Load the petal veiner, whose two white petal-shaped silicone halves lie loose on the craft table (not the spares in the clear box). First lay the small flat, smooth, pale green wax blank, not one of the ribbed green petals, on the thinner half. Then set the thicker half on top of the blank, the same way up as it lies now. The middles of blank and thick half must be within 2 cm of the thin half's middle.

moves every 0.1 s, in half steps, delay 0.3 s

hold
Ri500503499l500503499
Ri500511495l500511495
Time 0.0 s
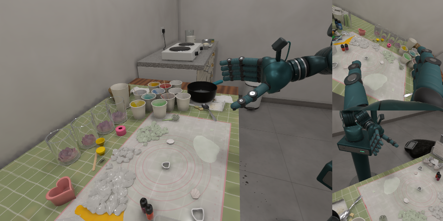C531 R544546363407532519507465593126t500424645i535574647m512574647r488574647l465574647

Ri500517491l500517491
Ri500519489l500519489
Ri500517489l500514491
Ri500512491l500512491
Ri500509493l500509493
hold
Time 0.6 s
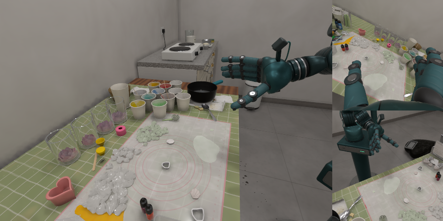C531 R544546363407532519507465593126t500424645i535591638m512574647r488574647l465591638

Rl500504497
R501506506501498496500t500504500m500496500r500496500
R500514516502494488500t500507500m500493500r500493500
R499524530502492481500t500510500m500490500r500490500
R498532540505488475500t500511500m500490500r500490500
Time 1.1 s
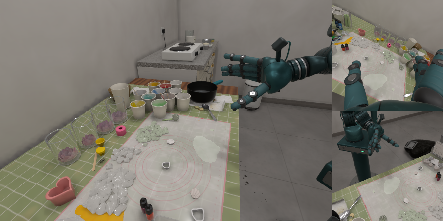C531 R544546363407532518506465593126t500424644i535603629m512574647r488574647l465603629

R500540547506486471500t500510499m500490499r500490499
R500544547505484468500t500508499m500489499r500489499
R499548548505484465500t500506500m500489500r500489500
R499548546505484465500t500506499m500489500r500489500
R498550543505484465500t500507500m500489498r500489498
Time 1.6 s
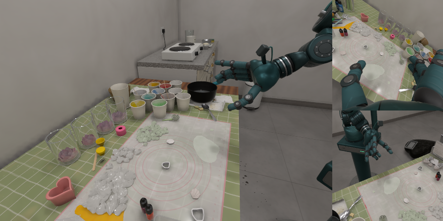C531 R544554371414549511490462592103t500437645i535603629m512558647r488558647l465603629

R498550543505484465500t500508499m500488493r500488493
R498554540505484465500t500509500m500489489r500489489
R498554537507484467500t500510499m500489486r500489486
R496556536507486467500t500511496m500490490r500490490
R496556533507486467500t500511493m500490495r500490495
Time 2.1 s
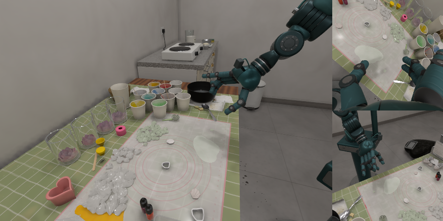C531 R544568383432573502465464587077t500445645i535603629m512540643r488540643l465603629

R497558529505484465500t500511490m500490499r500490499
R497560526505484465500t500510488m500494500r500494500
R497562523507484467500t500509489m500496500r500496500
R496562520505484468500t500509493
R497564516505484468500t500508496
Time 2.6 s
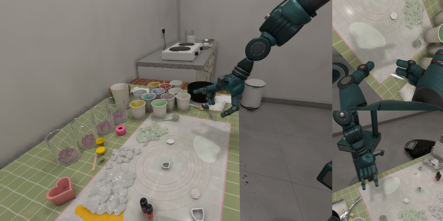C531 R544583391457590498444474579046t500461638i535603629m512525631r488525631l465603629

R497566513507486467500t500508499
R496560507507486469500t500500501m500499499r500499499
R496552505506488474500t500501500i500498501m500497499r500497499l500498501
R497538503504490480500t500502501i500499500m500499500r500499500l500499500
R499530502503494484500t500502500m500499500r500499500
